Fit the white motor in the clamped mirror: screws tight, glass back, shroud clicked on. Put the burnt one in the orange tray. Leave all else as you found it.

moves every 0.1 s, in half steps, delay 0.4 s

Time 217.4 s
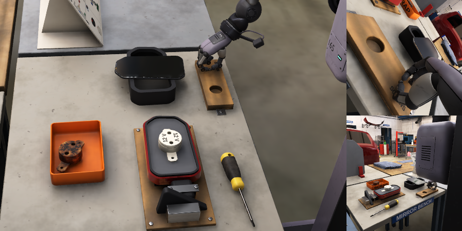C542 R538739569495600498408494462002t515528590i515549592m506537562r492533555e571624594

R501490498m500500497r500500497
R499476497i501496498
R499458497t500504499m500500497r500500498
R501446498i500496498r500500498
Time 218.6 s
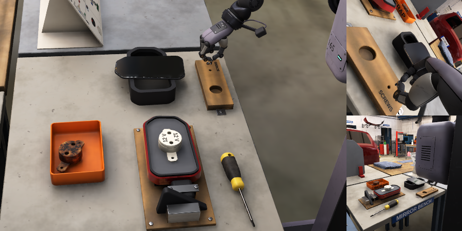C542 R538730569495600498408494462000t515529590i516545591m506537556r492534550e569615590

R448446379501494498500e441454431
R442460354501494498500
R441476344501494498500
R444482339500494500500
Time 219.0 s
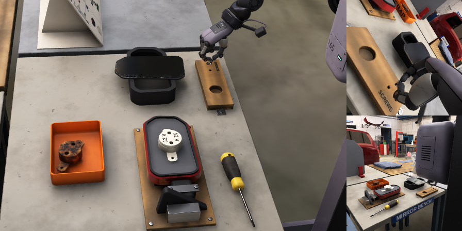C542 R537729568495600498408494462000t515529590i516545592m506537554r492535548e568614589

R449484335500494500500
R457484330497492501500
R462484329
R466484331497494501500
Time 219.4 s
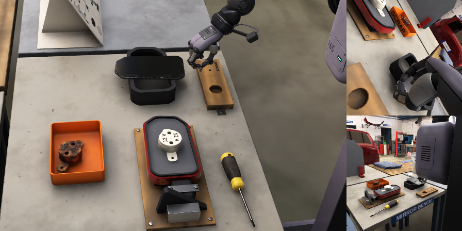C542 R528722546495600499409495459000t515529590i516545592m506538553r492535547e556608576

R467484332500494500500
R468484330500494500500
R471486330500494500500
R472494335499494502500
